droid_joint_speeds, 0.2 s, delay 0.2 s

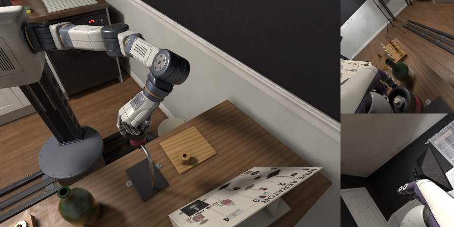R joints 83 16 -50 125 10 -70 129, 469 90 611, 35 94 5, 84 -33 43, 96, tips 15 -12 123, 21 106 124, 4 106 125, -13 107 122, -28 104 102. L joints 105 52 -94 37 128 -102 -87, 592 476 312, 1 -1 -100, -19 98 -1, 35, tips 16 -13 125, 15 -81 126, 6 -44 63, -10 -42 56, -22 -41 51. Torso joints 645. Camera 962 462 780, -64 21 -74, 29 96 2

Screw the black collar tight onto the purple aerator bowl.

[0.00, 0.00, 0.00, 0.00, 0.00, 0.00, 0.00, 0.00, 0.000, 0.000, 0.000, 0.000, 0.000, 0.000, 0.000, 0.000, 0.000, 0.000, 0.000, 0.000, 0.000, 0.000, 0.000, 0.00, 0.02, 0.00, 0.03, 0.00, 0.01, 0.01, 0.53, -0.006, 0.025, 0.000, 0.002, -0.011, 0.000, 0.000, 0.003, 0.024, 0.001, 0.002, 0.019, 0.001, 0.005, 0.013, 0.000]
